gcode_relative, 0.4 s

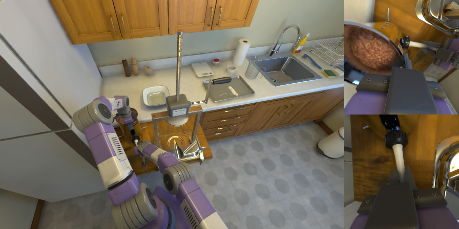R 297 465 33, 15 51 -85, 83 -53 -17, 19. L 354 556 151, -3 -5 -100, -55 -84 6, 8. Camera 35 41 966, 53 33 -78, 53 -85 0

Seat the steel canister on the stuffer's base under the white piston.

T1 G91 G1 X1.5 Y2.2 Z16.1 A0.0 B0.0 C0.0 S0.0
T2 G91 G1 X-0.6 Y-0.7 Z8.5 A0.0 B0.0 C0.0 S0.0
